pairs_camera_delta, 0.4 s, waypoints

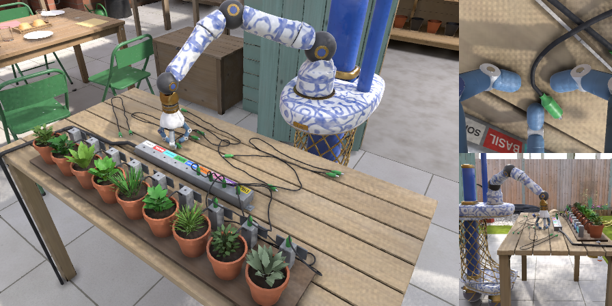R -208 -33 1309, 1 81 58, 88 26 -39, 32, tips 0 -24 133, 21 12 133, -21 12 132. Base. Camera 736, -1 -81 -58

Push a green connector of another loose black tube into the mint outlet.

position x=+0 y=+2 z=+1 rotation rx=-0.1 ry=+0.0 rz=+0.1 grip=-8 thumb thumb_x=+0 thumb_y=+6 thumb_z=+0 index index_x=-4 index_y=-2 index_z=+0 middle middle_x=+4 middle_y=-2 middle_z=+0 | base forward=+0 left=+0 turn_left=+0.0
